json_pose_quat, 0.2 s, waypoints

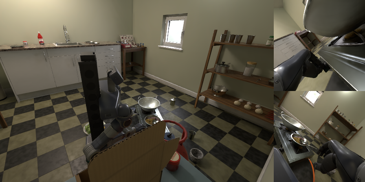R 279 -50 337, 47 25 -85, 75 40 53, 31, tips 15 24 124, 21 69 126, 4 70 126, -13 70 121, -28 72 109. L 418 600 83, 29 49 -82, -40 -72 -57, 0, tips 13 -42 123, 22 -48 125, 4 -51 125, -13 -51 122, -27 -53 109. Base. Camera -71 -959 1241, 28 85 -44, 95 -30 3
{"right": {"position": [0.279, -0.050, 0.337], "rotation": [0.141, 0.496, 0.824, 0.235], "gripper": 0.031, "thumb": [0.015, 0.024, 0.124], "index": [0.021, 0.069, 0.126], "middle": [0.004, 0.070, 0.126], "ring": [-0.013, 0.070, 0.121], "little": [-0.028, 0.072, 0.109]}, "left": {"position": [0.418, 0.600, 0.083], "rotation": [0.288, -0.923, 0.243, -0.080], "gripper": 0.000, "thumb": [0.013, -0.042, 0.123], "index": [0.022, -0.048, 0.125], "middle": [0.004, -0.051, 0.125], "ring": [-0.013, -0.051, 0.122], "little": [-0.027, -0.053, 0.109]}, "base": [0.000, 0.000, 0.000]}

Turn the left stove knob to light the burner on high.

{"right": {"gripper": 0.030, "middle": [0.004, 0.070, 0.125], "ring": [-0.013, 0.069, 0.121], "little": [-0.028, 0.071, 0.109]}, "left": {"position": [0.418, 0.611, 0.079], "rotation": [0.290, -0.922, 0.247, -0.076], "gripper": 0.001, "thumb": [0.015, -0.045, 0.123], "index": [0.022, -0.049, 0.126], "middle": [0.004, -0.050, 0.124], "ring": [-0.013, -0.052, 0.122], "little": [-0.027, -0.054, 0.109]}, "base": [0.000, 0.000, 0.002]}
